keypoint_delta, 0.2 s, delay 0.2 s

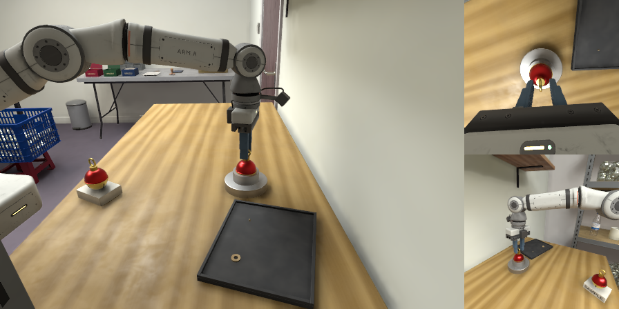R 31 295 634, 0 100 0, -25 0 -97, 30. Camera 1272, -1 43 90, 100 1 0

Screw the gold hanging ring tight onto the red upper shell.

R500500500493500472507500529
